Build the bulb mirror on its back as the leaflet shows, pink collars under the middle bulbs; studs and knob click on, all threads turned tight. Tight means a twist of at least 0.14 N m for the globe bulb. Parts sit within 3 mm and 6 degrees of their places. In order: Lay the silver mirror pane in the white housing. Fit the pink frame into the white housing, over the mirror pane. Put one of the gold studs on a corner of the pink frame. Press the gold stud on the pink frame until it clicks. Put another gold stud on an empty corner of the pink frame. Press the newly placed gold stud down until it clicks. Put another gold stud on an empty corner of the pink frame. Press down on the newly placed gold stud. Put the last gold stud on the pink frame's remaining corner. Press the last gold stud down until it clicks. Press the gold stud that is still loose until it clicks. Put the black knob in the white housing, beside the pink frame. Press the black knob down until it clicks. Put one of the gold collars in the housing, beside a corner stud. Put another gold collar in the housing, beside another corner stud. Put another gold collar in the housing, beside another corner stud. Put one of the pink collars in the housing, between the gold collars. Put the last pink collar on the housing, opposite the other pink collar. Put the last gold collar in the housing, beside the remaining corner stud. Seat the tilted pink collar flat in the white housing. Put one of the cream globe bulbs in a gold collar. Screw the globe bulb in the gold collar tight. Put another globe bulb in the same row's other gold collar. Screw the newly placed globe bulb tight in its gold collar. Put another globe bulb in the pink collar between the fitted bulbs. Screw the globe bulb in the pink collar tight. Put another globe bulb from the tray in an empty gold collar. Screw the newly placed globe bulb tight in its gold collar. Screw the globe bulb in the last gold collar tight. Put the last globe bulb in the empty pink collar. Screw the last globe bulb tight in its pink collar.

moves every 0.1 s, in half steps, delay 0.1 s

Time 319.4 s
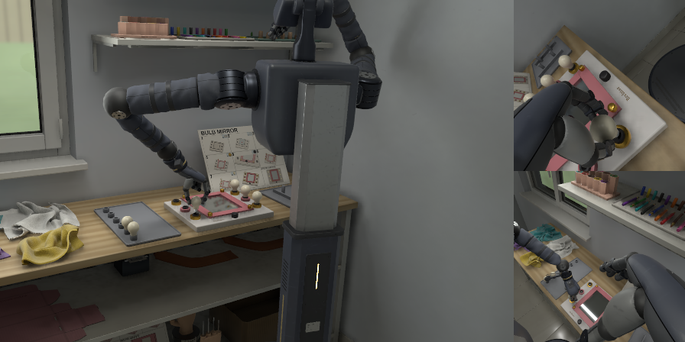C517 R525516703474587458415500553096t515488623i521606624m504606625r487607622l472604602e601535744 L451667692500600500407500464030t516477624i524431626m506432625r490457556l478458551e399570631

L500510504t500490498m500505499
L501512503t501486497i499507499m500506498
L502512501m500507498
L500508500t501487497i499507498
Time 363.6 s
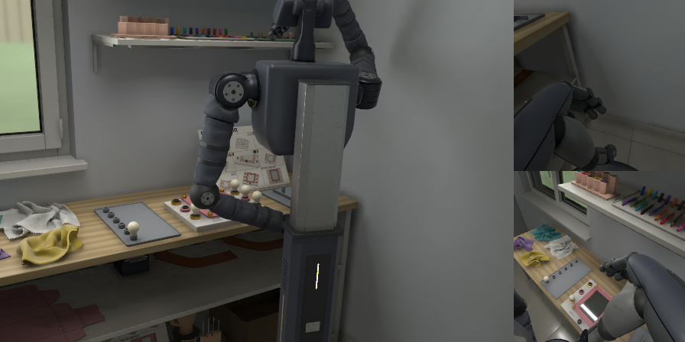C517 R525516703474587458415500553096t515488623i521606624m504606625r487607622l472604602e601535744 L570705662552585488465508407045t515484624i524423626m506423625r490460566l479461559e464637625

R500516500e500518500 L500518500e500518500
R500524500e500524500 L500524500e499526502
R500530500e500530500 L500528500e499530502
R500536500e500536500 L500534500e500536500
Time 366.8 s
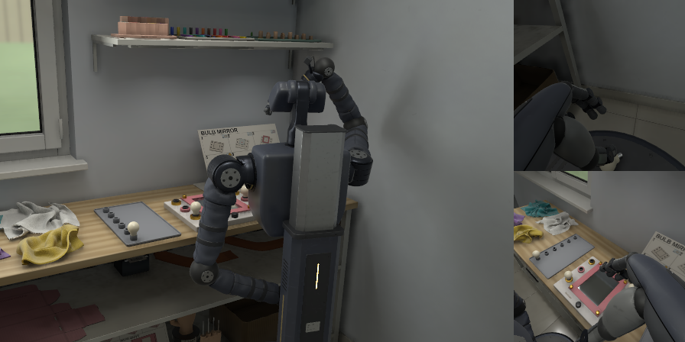C517 R525583703474587458415500553096t515488623i521606624m504606625r487607622l472604602e602601744 L570772662552585488465508407045t515484624i524423626m506423625r490460566l479461559e465703624

R500544500e500542500 L500542500e500542500
R500542500e500542500 L500540500e500540500
R500538500e500538500 L500540500e499540502
R500538500e500538500 L500540500e499540502
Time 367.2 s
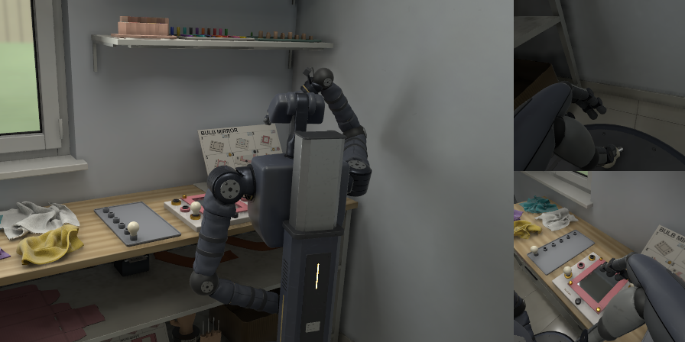C517 R525594703474587458415500553096t515488623i521606624m504606625r487607622l472604602e602611744 L570782662552585488465508407045t515484624i524423626m506423625r490460566l479461559e465712624

R500540500e500540500 L500540500e498540499
R500540500e500540500 L500538500e498540499
R500536500e498538499 L500534500e497540501
R500530500e497532498 L498530499e493540503
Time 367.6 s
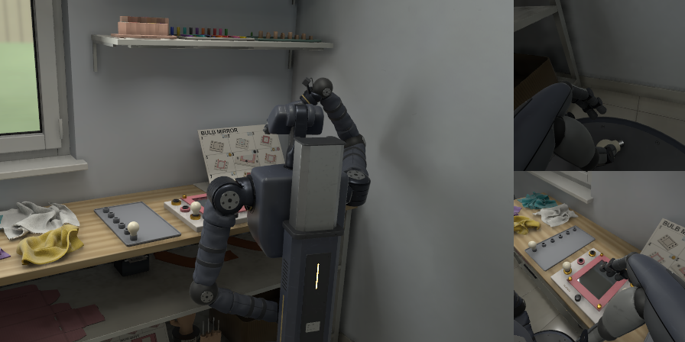C517 R525603703474587458415500553096t515488623i521606624m504606625r487607622l472604602e602620744 L570791662552585488465508407045t515484624i524423626m506423625r490460566l479461559e465721624

R498522499e497524498 L500524500e493532503
R498516499e498516499 L500516500e499518502
Re500508500 L501508498e500508500
hold
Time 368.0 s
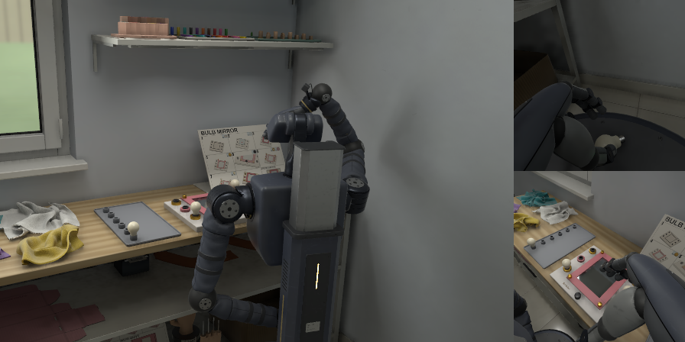C517 R525607703474587458415500553096t515488623i521606624m504606625r487607622l472604602e601625744 L570795662552585488465508407045t515484624i524423626m506423625r490460566l479461559e464728625

R500502500
hold
L500502500
hold
L497508501t500501500i499498499m500499500
L490524501
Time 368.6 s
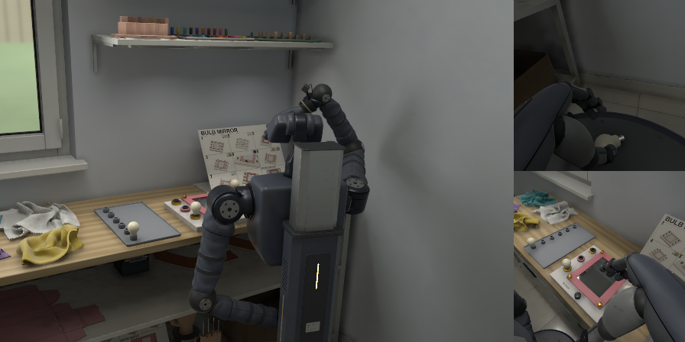C517 R525607703474587458415500553096t515488623i521606624m504606625r487607622l472604602e601625744 L570796662552585488465508407045t515484624i524423626m506423625r490460566l479461559e464728625

L486538503501500498500i500499500
L488546504
L493544500
L498532499
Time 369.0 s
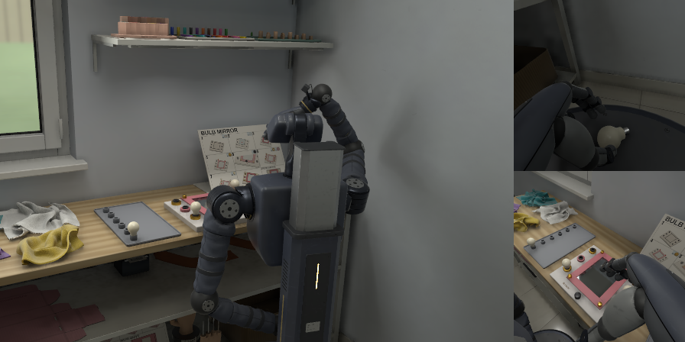C517 R525607703474587458415500553096t515488623i521606624m504606625r487607622l472604602e601625744 L568803663552584488465508407047t515484624i524422625m506422625r490460566l479461559e467728622

L504520498
L507516500
L510514499e522500490
L507512497e519500493
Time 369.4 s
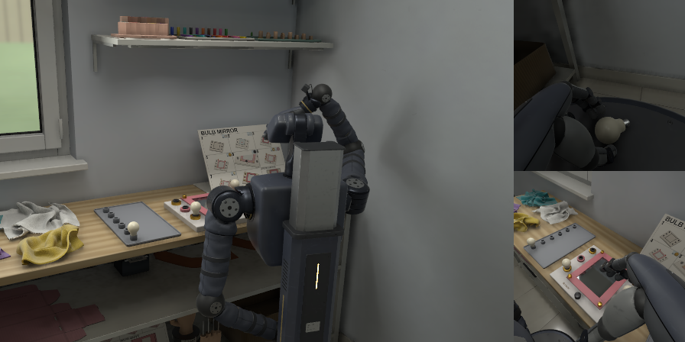C517 R525607703474587458415500553096t515488623i521606624m504606625r487607622l472604602e601625744 L568809662552584488465509407047t515484624i524422626m506422625r490460566l479461559e472728619

L504508498e513500494
Le507500497
hold
hold
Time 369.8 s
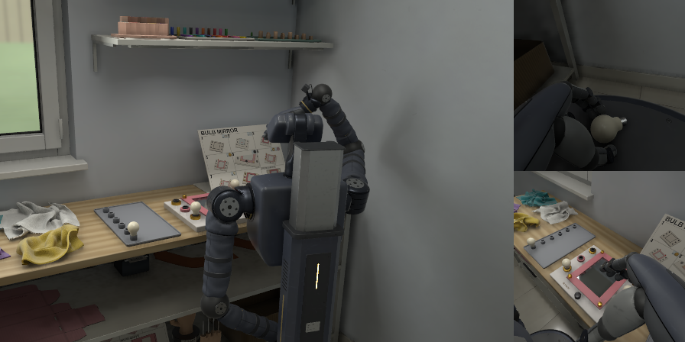C517 R525607703474587458415500553096t515488623i521606624m504606625r487607622l472604602e601625744 L569810662552584488465509407047t515485624i524422626m506422625r490460566l479461559e475728618

Lt500495500i500505500m500507500
L500500500m500510500
Lt500495500i500505500m500505500
Lt500496500i500506500m500504500
Lt500496500
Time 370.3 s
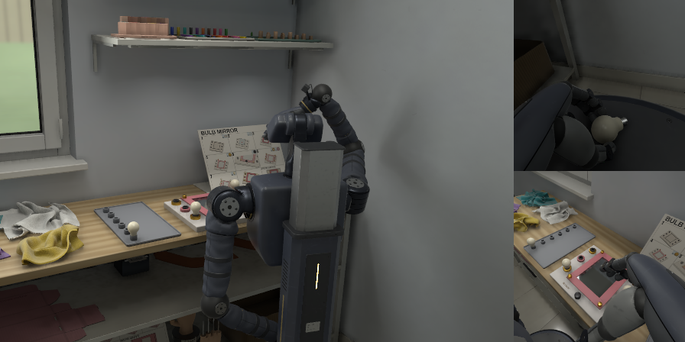C517 R525607703474587458415500553096t515488623i521606624m504606625r487607622l472604602e601625744 L569810662552584488465509407036t515480624i524428626m506430625r490460566l479461559e475728618

L500498500t500501500i500501500m501500500
L502484501t501489498i499504499m500505498r500499499l500500499
L499468502t502477494i498510497m500510496r500500497l500500497
R500500500 L500456500t503469490i498515496m499514495
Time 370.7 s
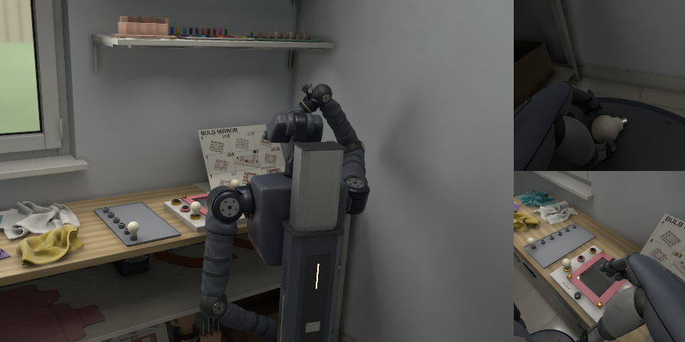C517 R525607703474587458415500553096t515488623i521606624m504606625r487607622l472604602e601625744 L569808662552584488465509407032t515478624i524431625m506431625r490460565l479461559e473728619

L500452500i498515496m499514495r500500497l501500497e463498522
L500456500t503469489i498517495m500516494r500500497l501499498e470498519
L498464499t502470490l501499498e476496513
L501478498t502472491i499516495m500514495r499500497l500500498e487498506
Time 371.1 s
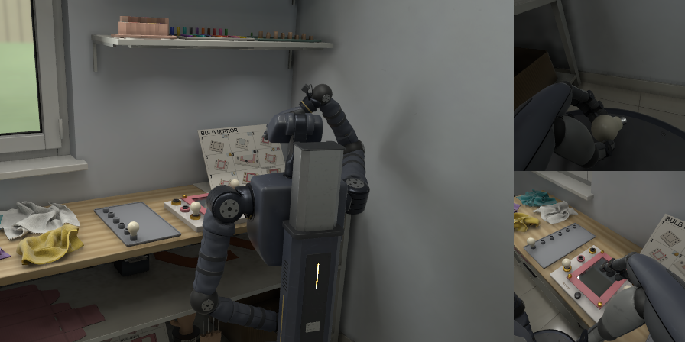C517 R525607703474587458415500553096t515488623i521606624m504606625r487607622l472604602e601626744 L569798662552584488465509407030t515476624i523431625m506432625r491460561l479460555e466728623

Lt502475492i499514496m499513496l500500498e496500502
Lt502479494i499510497m499510497r500499497l500500498
Lt501482496i498508498m500508498r500499498l500499498
Lt501485497i498507499m500507498
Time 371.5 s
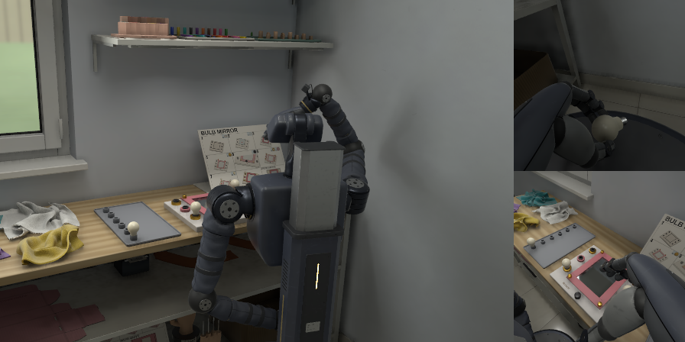C517 R525607703474587458415500553096t515488623i521606624m504606625r487607622l472604602e601625744 L569797662552584488465508407030t515477624i524432625m506432625r490460558l479460553e464728624

Lt501487497i499506499m500506498r500499499l500499499
L499500502t501488498l500499499
Lt501489498m500505499r500499499
Lt501487497i499507498m500506498r499499499
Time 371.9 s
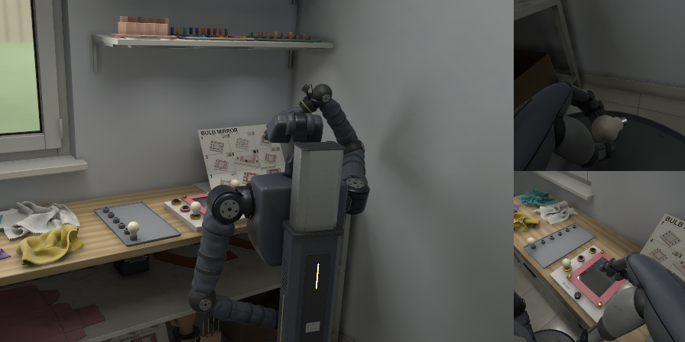C517 R525607703474587458415500553096t515488623i521606624m504606625r487607622l472604602e601625744 L569797662552584488465509407031t515478624i524431625m506432625r490459557l478458551e464728624

Lt501486497r499499499
Lm500507498r500499499
Lt501483496i499508498m500508498
R500498500 L500498500t501481495i499509498m500509497r500499500
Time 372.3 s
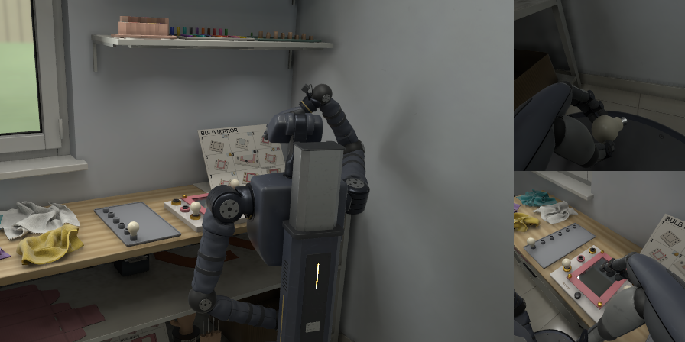C517 R525607703474587458415500553096t515488623i521606624m504606625r487607622l472604602e601625744 L569797662552584488465509407031t515478624i524432625m506432625r490458556l478458551e464728624

R500494500e500494500 L500492500e500494500
R500486500e500486500 L500486500m500508497e502486501
R500480500e500480500 L500480500t501483496i499508498e502478501
R500474500e500474500 L500474500e503472499
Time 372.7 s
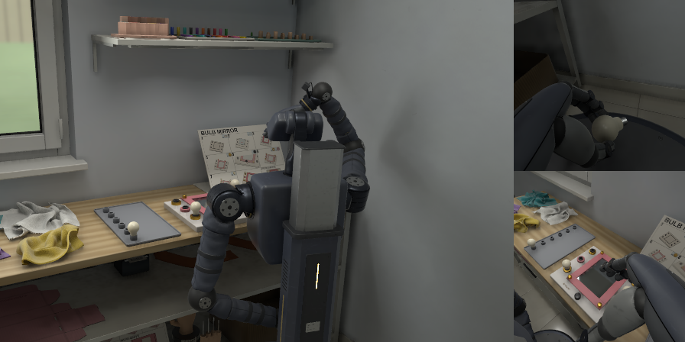C517 R525605703474587458415500553096t515488623i521606624m504606625r487607622l472604602e601624744 L569794662552584488465508407031t515477624i524432625m506432625r490457556l478458551e464726624

R501466498e500466500 L502466501e503466499
R501460498e500460500 L500460500t501484496e500462500
R500454500e498456499 L500454500e497460501
R498448499e497452498 L500450500e494458501
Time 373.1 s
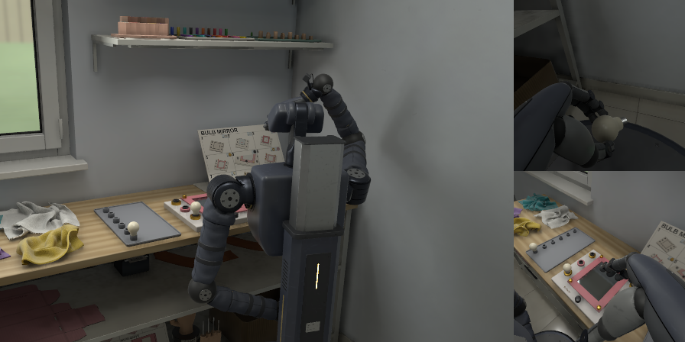C517 R525597703474587458415500553096t515488623i521606624m504606625r487607622l472604602e601617744 L569786662552584488465508407031t515478624i524432625m506432625r490457556l478458551e464719624

R498452499e498454499 L500452500e496458502
R500460500e500460500 L500458500e500458500
R500460500e500460500 L500458500t502482496e500458500
R500460500e500460500 L500458500e500458500
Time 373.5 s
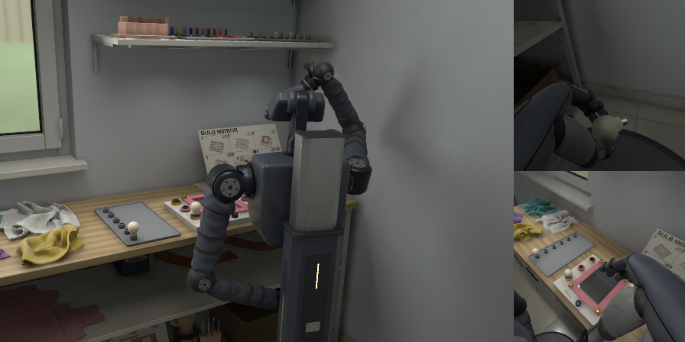C517 R525587703474587458415500553096t515488623i521606624m504606625r487607622l472604602e601606744 L569776662552584488465509407031t515478624i524432625m506432625r490457556l478458551e463710624

R500460500e500460500 L500460500e500458500
R500458500e500458500 L500460500e500458500
R500456500e500458500 L501456498e500458500
R500460500e500460500 L500458500e500458500
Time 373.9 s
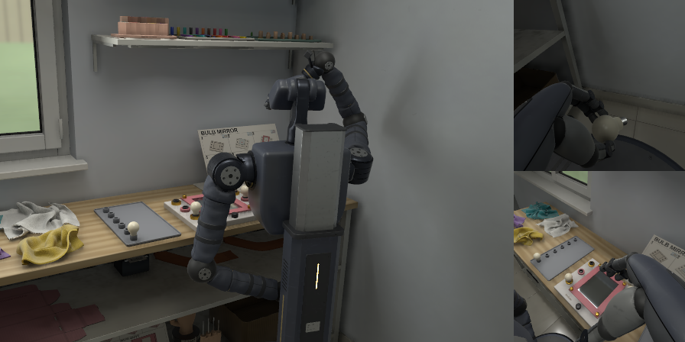C517 R525577703474587458415500553096t515488623i521606624m504606625r487607622l472604602e601597744 L569767662552584488465509407031t515478624i524432625m506432625r490457556l478458551e463701625

R500460500e500458500 L500460500e500458500
R500460500e500460500 L500460500e501458498
R500458500e500458500 L500458500e500458500
R498458499e500458500 L500458500e500458500
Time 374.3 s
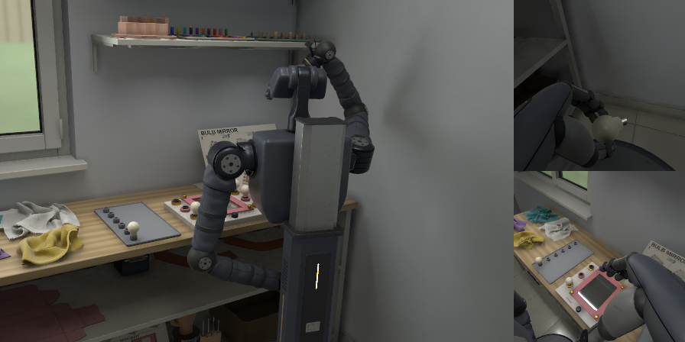C517 R525568703474587458415500553096t515488623i521606624m504606625r487607622l472604602e601588744 L569757662552584488465509407031t515478624i524432625m506432625r490457556l478458551e463691624

R498456499e500456500 L500456500e500458500
R500458500e500458500 L500458500e500458500
R501458498e500458500 L500458500e500458500
R500460500e500460500 L500460500e500458500
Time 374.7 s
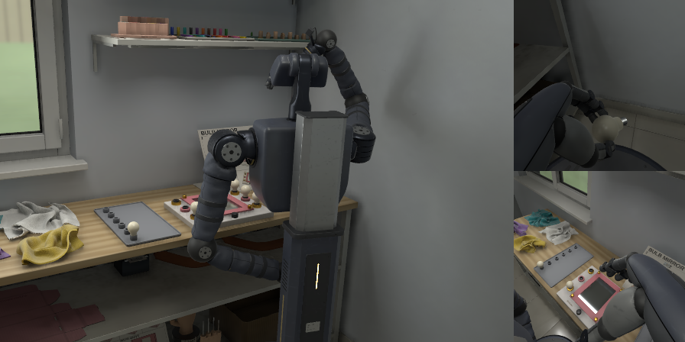C517 R525559703474587458415500553096t515488623i521606624m504606625r487607622l472604602e600579744 L569748662552584488465508407031t515478624i524432625m506432625r490457556l478458551e463682624

R500458500e500458500 L500458500e500458500
R500460500e500458500 L500458500e500458500
R500458500e500458500 L500458500e500458500
R500456500e500458500 L500458500e500458500
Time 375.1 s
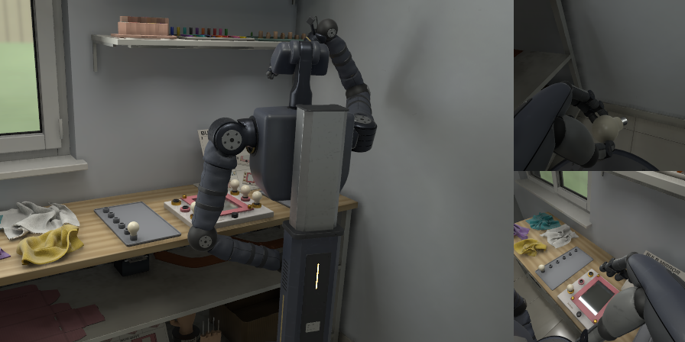C517 R525551703474587458415500553096t515488623i521606624m504606625r487607622l472604602e601569744 L569740662552584488465509407031t515478624i524432625m506432625r490457556l478458551e463673624

R500456500e500456500 L500456500e500458500
R500458500e500458500 L500456500e500458500
R500460500e500458500 L500460500e500458500
R500460500e500460500 L500460500e501458498
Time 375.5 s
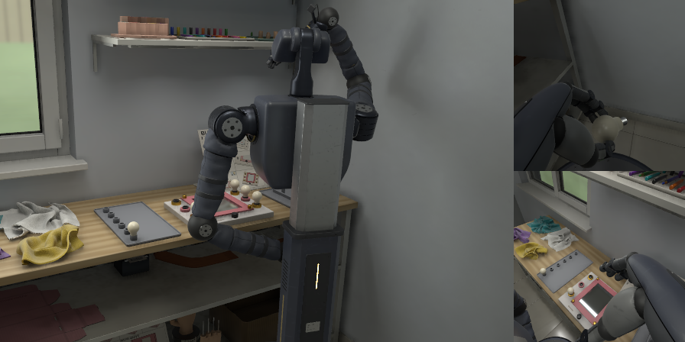C517 R525540703474587458415500553096t515488623i521606624m504606625r487607622l472604602e600560744 L569729662552584488465509407031t515478624i524432625m506432625r490457556l478458551e463663624

R500458500e500458500 L500458500e500458500
R501458498e500458500 L501458498e500458500
R499458497e500458500 L500458500e500458500
R498458499e500458500 L500458500e500458500
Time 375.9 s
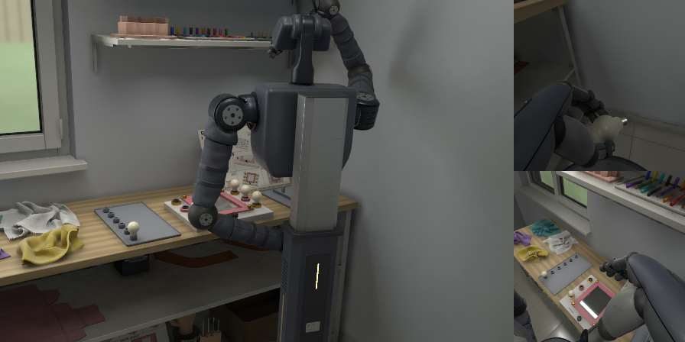C517 R525531703474587458415500553096t515488623i521606624m504606625r487607622l472604602e601551744 L569720662552584488465509407031t515478624i524432625m506432625r490457556l478458551e463654624

R500458500e500458500 L500458500e500458500
R500458500e500458500 L500458500e500458500
R500462500e502462501 L500462500e503458499
R500468500e503466502 L500468500e506458499
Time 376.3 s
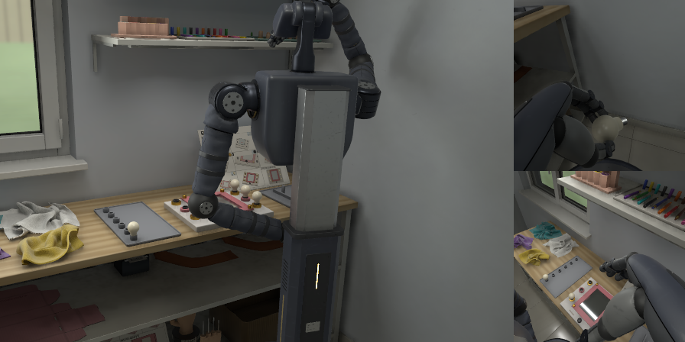C517 R525523703474587458415500553096t515488623i521606624m504606625r487607622l472604602e600541744 L569712662552584488465509407031t515478624i524432625m506432625r490457556l478458551e463645624

R500474500e503472502 L500474500e506466499
R500482500e502480501 L500482500e503478499
R500488500 L500488500e500490500
Le498496499
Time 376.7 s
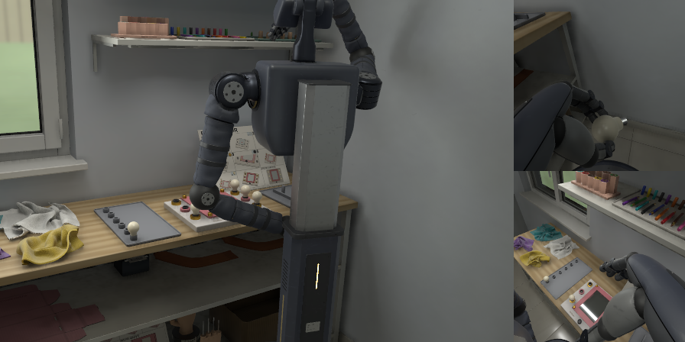C517 R525517703474587458415500553096t515488623i521606624m504606625r487607622l472604602e601535744 L569706662552584488465509407031t515478624i524432625m506432625r490457556l478458551e464637624

R500498500
hold
hold
L496496502
L484486511496500502500
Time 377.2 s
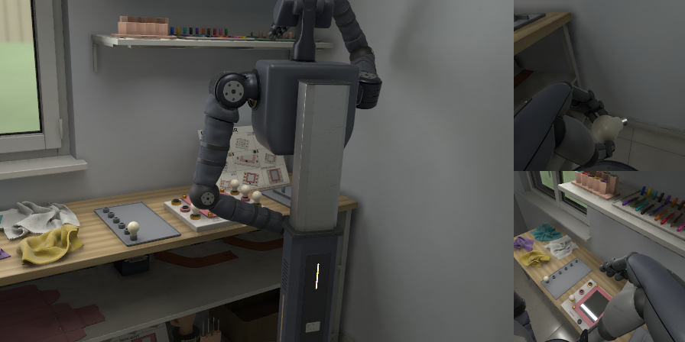C517 R525516703474587458415500553096t515488623i521606624m504606625r487607622l472604602e601535744 L569706662552584488465508407031t515478624i524432625m506432625r490457556l478458551e464637624

L469474521490502508500
L452458532484504511500
L441448539478506512500e428472606
L434444542476508513500
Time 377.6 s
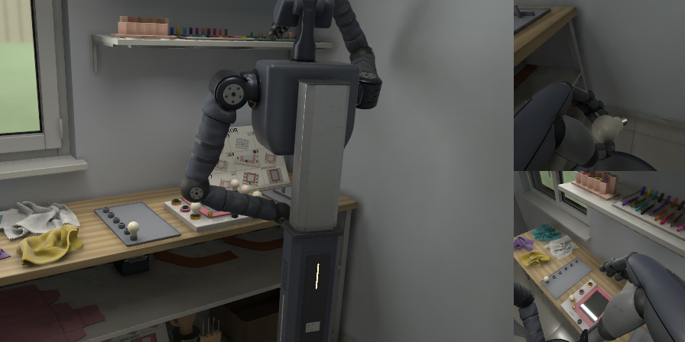C517 R525516703474587458415500553096t515488623i521606624m504606625r487607622l472604602e601535744 L561699668547586480463498407031t515478624i524432625m506432625r490457556l478458551e456635634

L434442542476508516500
L435442540476508516500
L435442540476510516500
L433442544476510516500
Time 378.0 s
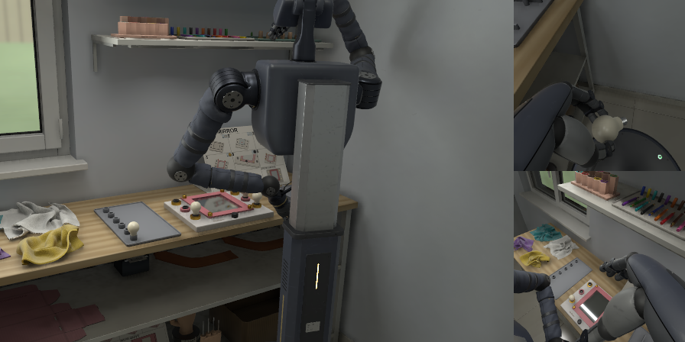C517 R525516703474587458415500553096t515488623i521606624m504606625r487607622l472604602e601535744 L546686676535586462460478411031t515478624i524432625m506432625r490457556l478458551e442626656

L435442545478508517500
L435444545478508517500e465428572
L435446545478508517500e467424564
L431450544484508518500
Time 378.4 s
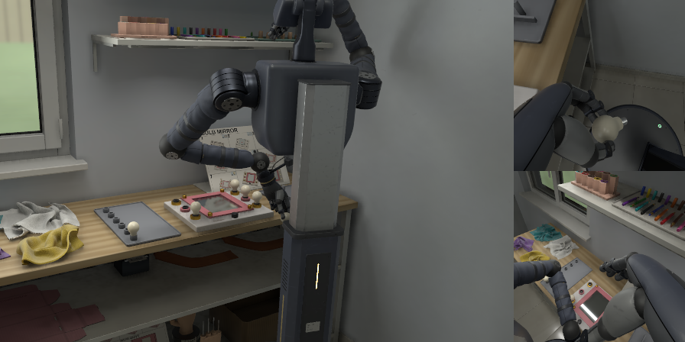C517 R525516703474587458415500553096t515488623i521606624m504606625r487607622l472604602e601535744 L531674684522582447458458419031t515478624i524432625m506432625r490457556l478458551e433611672

L426454544491508518500
L423464542498508518500
L421474541505508519500
L418480539509506520500
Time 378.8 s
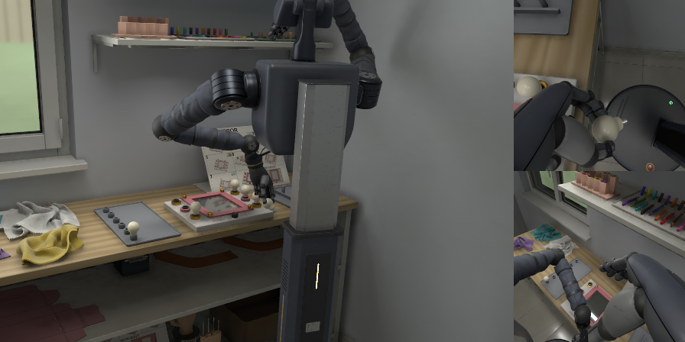C517 R525516703474587458415500553096t515488623i521606624m504606625r487607622l472604602e601535744 L516666692509581442460449424031t515478624i524432625m506432625r490457556l478458551e425597679

L416484538514506520500
L416486538515506521500e469454493
L417486536514504523500e472458492
L416486538514504523500
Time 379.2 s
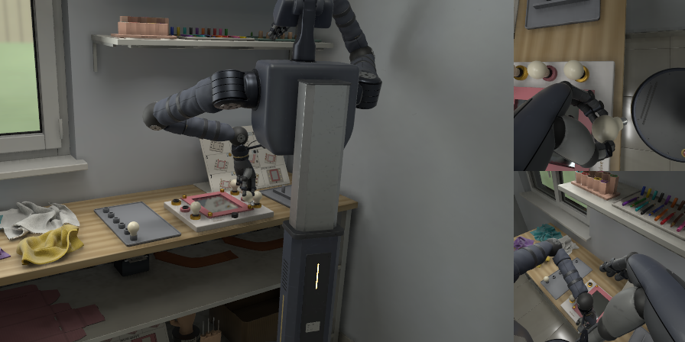C517 R525516703474587458415500553096t515488623i521606624m504606625r487607622l472604602e601535744 L495662702492586450465451420031t515478624i524432625m506432625r490457556l478458551e418587677

L418486539512506522500
L416486538512506522500
L416486538512504522500
L417486536513504524500
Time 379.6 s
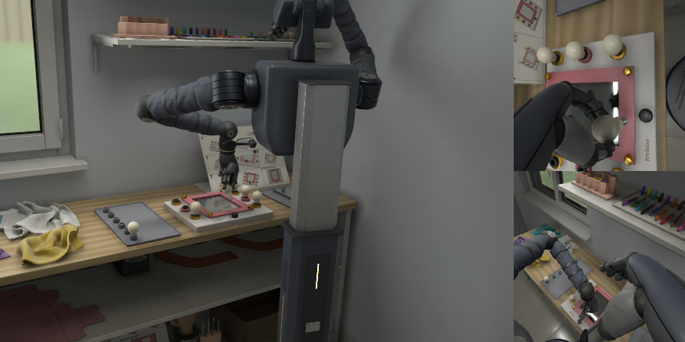C517 R525516703474587458415500553096t515488623i521606624m504606625r487607622l472604602e601535744 L478659710478588459469453417031t515478624i524432625m506432625r490457556l478458551e413580674

L417488536513504524500e486470489
L417490536513508524500e485474486
L416492533516512524500e484484476
L418498527520522521500e478484463
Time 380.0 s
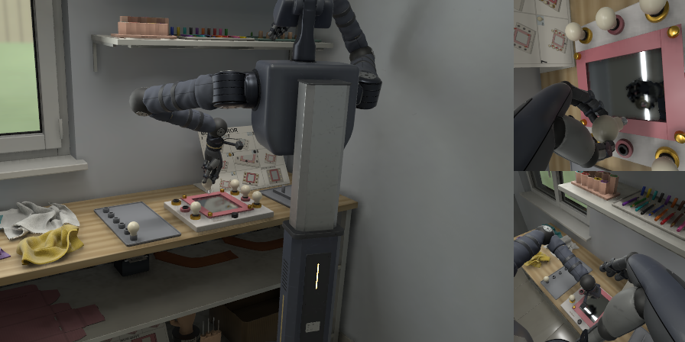C517 R525516703474587458415500553096t515488623i521606624m504606625r487607622l472604602e601535744 L459656718460586469474457414031t515478624i524432625m506432625r490457556l478458551e409574670

L421504522525532520500t501483496i499507499m500507498
L426510513529536518500
L431514509531540514500
L436520508530540512500
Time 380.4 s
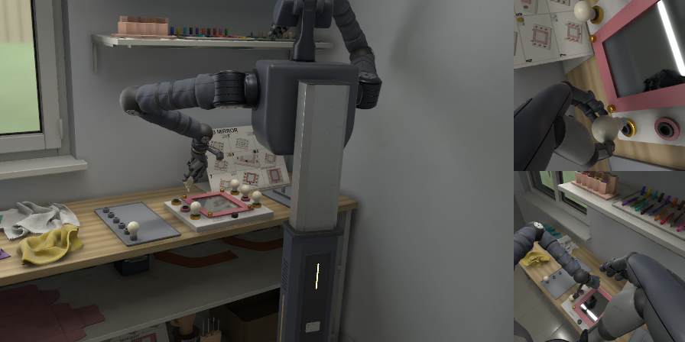C517 R525516703474587458415500553096t515488623i521606624m504606625r487607622l472604602e601535744 L438657725442582499458469414031t515477624i524431626m506432625r490457556l478458551e404572660

L445524506528534508500t500485496i499507498
L466530502516520505500t500487497i499506498m500506498
L487530502506508501500
L501520503t501486497
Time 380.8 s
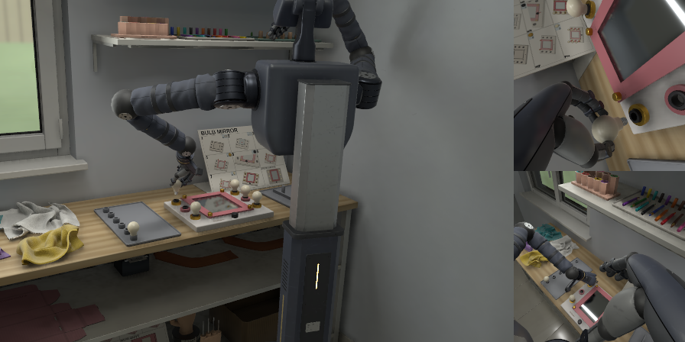C517 R524516703474587458415500553096t515488623i521606624m504606625r487607622l472604602e601535744 L428663727440577524443480421031t515478624i524431625m506432625r490457556l478458551e401573647

Lt501483496i499507498m500508497
Lt502482495i499508498m500509497
Lt502481495
Lt502480495
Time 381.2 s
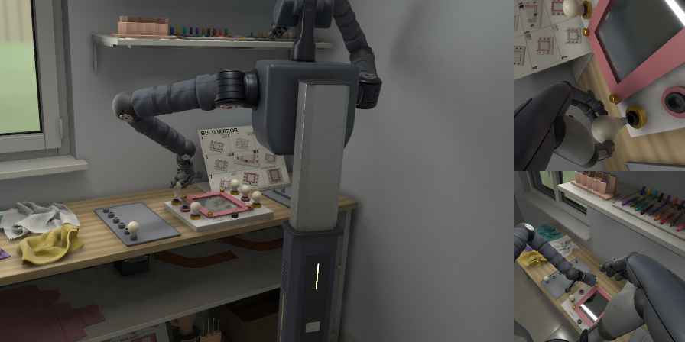C517 R525516703474587458415500553096t515488623i521606624m504606625r487607622l472604602e601535744 L429665727441577524442480421031t515477624i524432625m506432625r490457556l478458551e401575647

Li498509498
hold
L498498499
L499498497
hold
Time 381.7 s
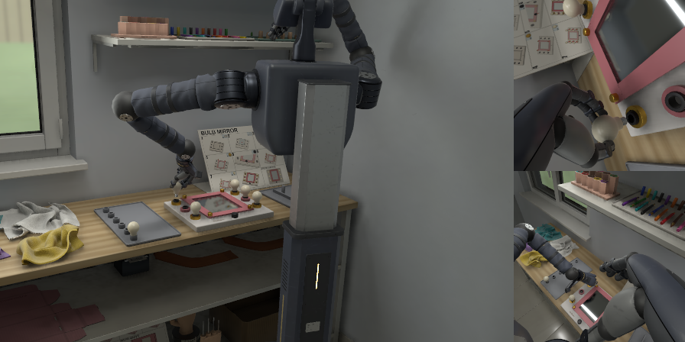C517 R525516703474587458415500553096t515488623i521606624m504606625r487607622l472604602e601535744 L428665727441577524442480421031t515477624i524431625m506432625r490457556l478458551e401575647

hold
hold
L500506504497500501500
L499512506496500500500
L500514504496500500500
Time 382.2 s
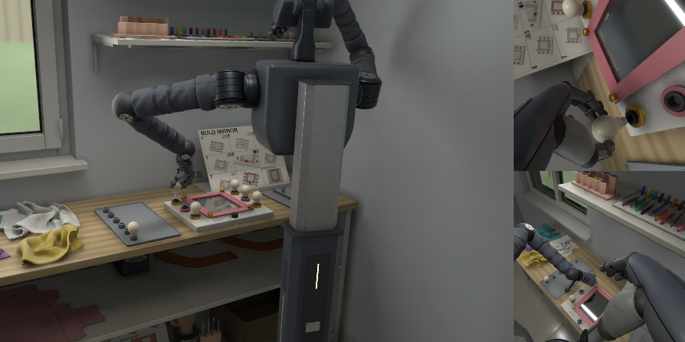C517 R525516703474587458415500553096t515488623i521606624m504606625r487607622l472604602e601535744 L428665727441577524442480421031t515477624i524431625m506432625r490457556l478458551e401575648

L499512502
L500510500
L500508500
L500508500
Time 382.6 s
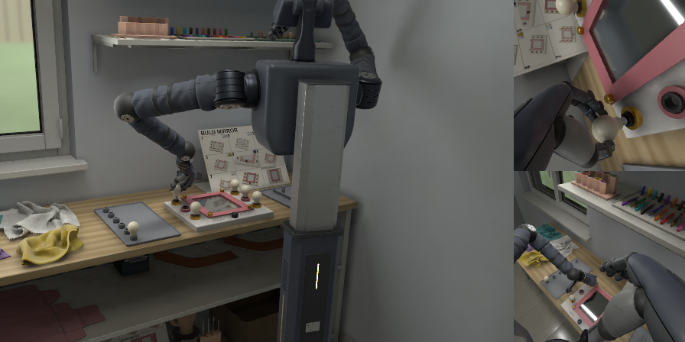C517 R525516703474587458415500553096t515488623i521606624m504606625r487607622l472604602e601535744 L428668728441577522442478421031t515477624i524431625m506432625r490457556l478458551e402576649

L500508500
hold
hold
hold
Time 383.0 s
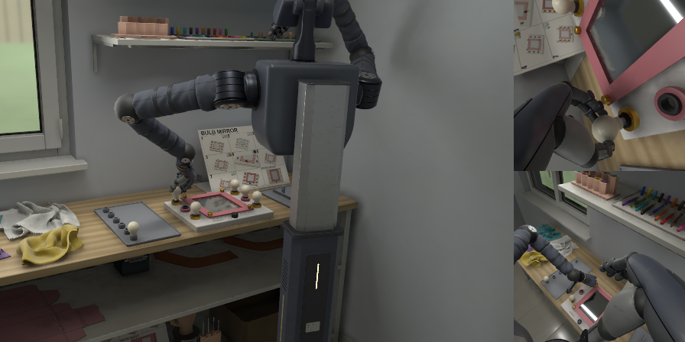C517 R525516703474587458415500553096t515488623i521606624m504606625r487607622l472604602e601535744 L428669728441577522442478421031t515477624i524431625m506432625r490457556l478458551e402577650

L501500498500516500500t501481495i499508498
L500502496500532500500e493482489
L500502496500536500500
L498500496500536500500
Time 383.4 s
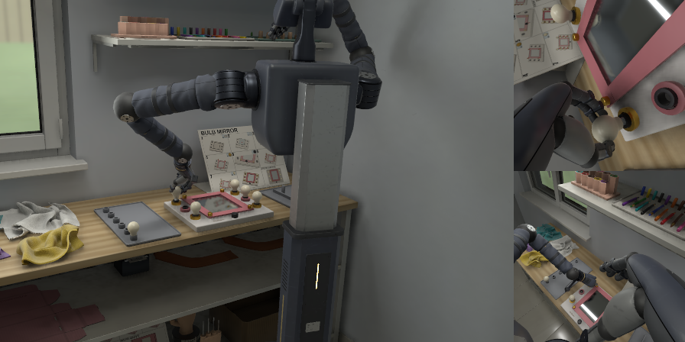C517 R525516703474587458415500553096t515488623i521606624m504606625r487607622l472604602e601535744 L428670728444577529434478429031t515477624i524431625m506432625r490457556l478458551e401575648

L498500496498536499500
L498500496498534499500t501486497i499506499m500507498
L499500497500520500500t500495499i500502499m500502499
L501500498500506500500t500501500i500499500m500499500
